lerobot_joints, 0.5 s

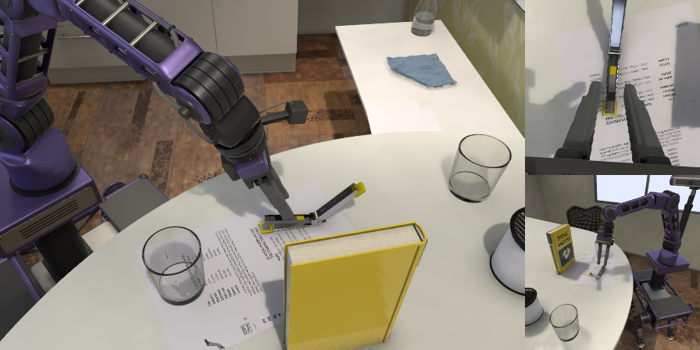R joints 61 26 -20 79 27 63 127, 233 -564 63, 31 -21 -93, -57 -83 -1, 26. Torso joints 91. Camera -92 -895 605, 45 53 -72, 74 -67 -3
{"j1.pos": 61.5, "j2.pos": 25.8, "j3.pos": -19.6, "j4.pos": 78.5, "j5.pos": 26.7, "j6.pos": 63.2, "j7.pos": 127.0, "grip.pos": 33, "t1.pos": 91.4}

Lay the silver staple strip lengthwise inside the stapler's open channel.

{"j1.pos": 61.6, "j2.pos": 24.1, "j3.pos": -20.6, "j4.pos": 75.0, "j5.pos": 25.7, "j6.pos": 68.3, "j7.pos": 128.5, "grip.pos": 33, "t1.pos": 91.4}
